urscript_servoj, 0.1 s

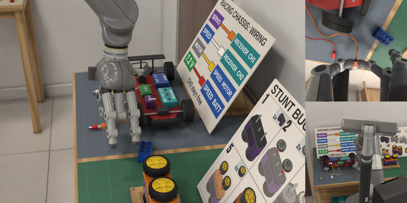R joints 23 41 5 104 -28 52 72, 532 -191 862, -16 -7 -98, -5 -100 8, 8, tips 0 -18 158, 30 100 174, 0 14 160, -30 105 172. Torso joints 775. Camera 191 -1081 1456, 40 77 -49, 89 -46 0
servoj([0.3948, 0.7092, 0.0928, 1.8067, -0.4926, 0.9044, 1.2634])
rq_move(241)
set_thumb([0.000, -0.018, 0.158])
set_index([0.030, 0.100, 0.174])
set_middle([0.000, 0.014, 0.160])
set_ring([-0.030, 0.105, 0.172])
set_torso([0.775])

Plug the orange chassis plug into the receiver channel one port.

servoj([0.4488, 0.6384, 0.1642, 1.8826, -0.5409, 0.8173, 1.0217])
rq_move(255)
set_thumb([0.000, -0.009, 0.153])
set_index([0.030, 0.096, 0.176])
set_middle([0.000, 0.000, 0.152])
set_ring([-0.030, 0.101, 0.174])
